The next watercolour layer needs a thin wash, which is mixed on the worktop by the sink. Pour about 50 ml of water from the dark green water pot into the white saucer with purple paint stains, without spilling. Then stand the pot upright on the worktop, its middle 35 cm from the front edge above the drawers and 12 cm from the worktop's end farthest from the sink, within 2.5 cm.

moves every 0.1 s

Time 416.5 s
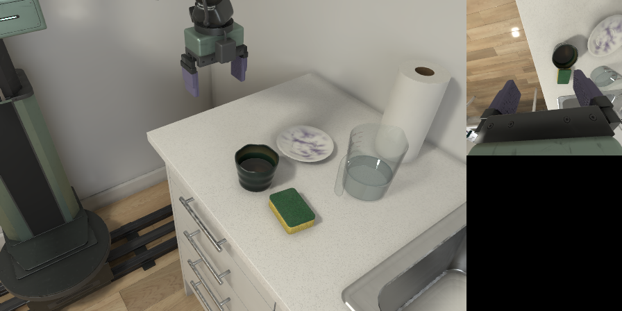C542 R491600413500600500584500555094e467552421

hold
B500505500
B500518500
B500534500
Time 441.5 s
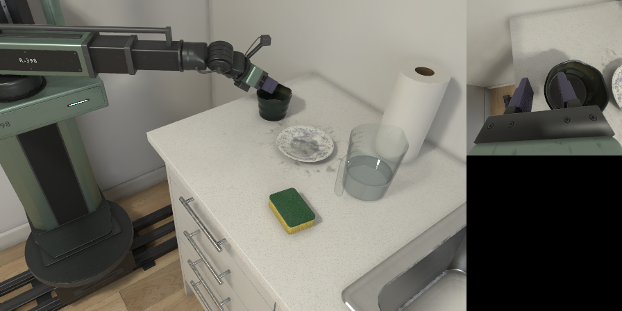C542 R526649495572561532549487414045e466619480

R490483494506499489500
R485479491507498487500
R479476488508498486500
R476475487508498486540
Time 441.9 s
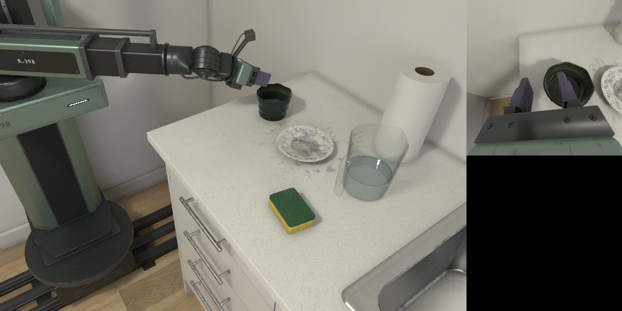C542 R520640491581543539549487414045e455619475

R475477486507498487540
R477481487506498489540
R483487491504499493540
R490492494503499495531
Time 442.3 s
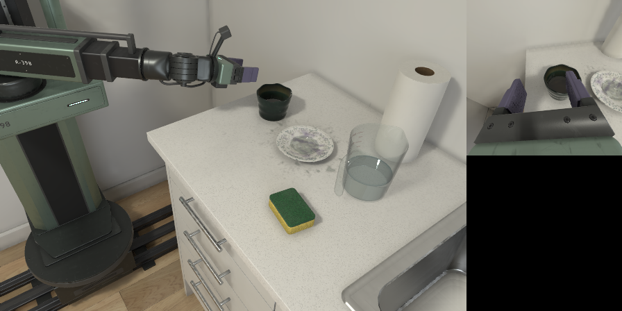C542 R510632486586526544549487414078e444619469

R496496497
hold
hold
hold
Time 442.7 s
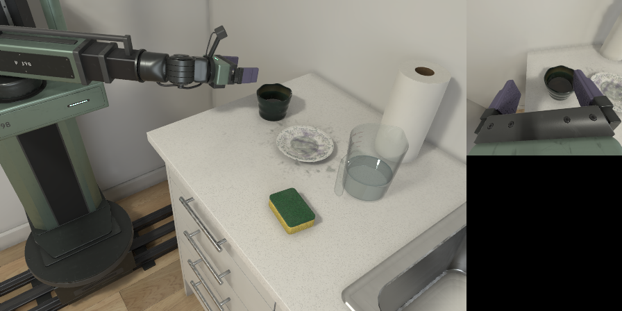C542 R509631485586523545549487414094e443619468

hold
hold
hold
hold
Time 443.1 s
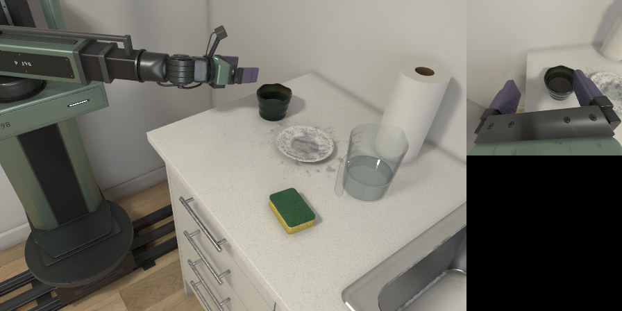C542 R509631485586523545549487414094e443619468

hold
hold
hold
hold
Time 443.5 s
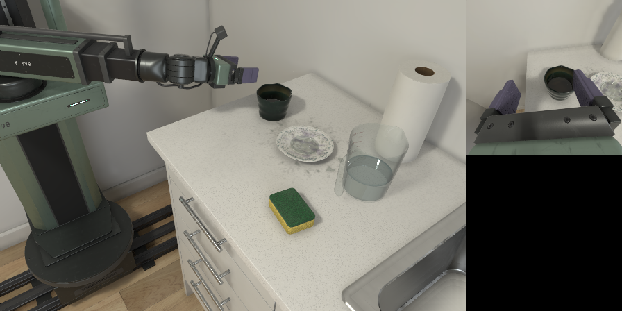C542 R509631485586524545549487414094e443619468

hold
hold
hold
hold
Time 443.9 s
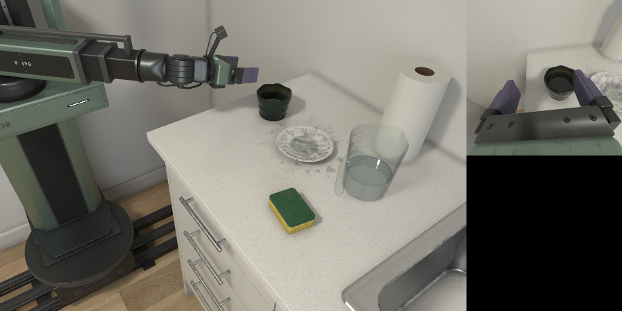C542 R509631485586524545549487414094e443619468

hold
hold
hold
hold
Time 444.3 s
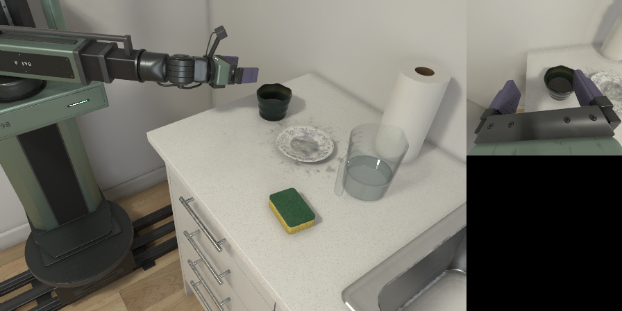C542 R509631485586524545549487414094e443619468

done
